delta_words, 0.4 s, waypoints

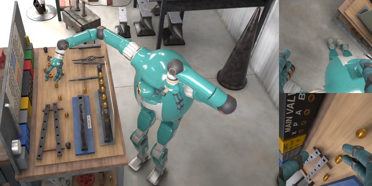R -487 1467 1447, -31 79 -53, 51 61 61, 63, tips 0 -41 145, 12 39 147, -12 39 146. L 212 1170 1031, 0 100 0, -78 0 63, 126, tips 0 75 145, 12 -74 147, -12 -74 147. Base. Camera 2446, 4 73 68, 100 -6 0

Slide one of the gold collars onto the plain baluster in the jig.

R left 22 down 24 away 72 tipaway 4 cw 16 tipright 20 open 1t500500500i500500500m500500500 B500500500
